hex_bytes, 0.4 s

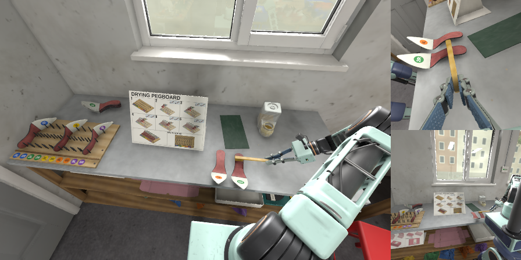R 378 712 419, -77 64 6, 13 7 99, 13. Base. Head 6 49. Camera 762, 0 75 66, 100 0 0

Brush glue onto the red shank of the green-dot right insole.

7EC9FE8918C880D958F00800800800800800
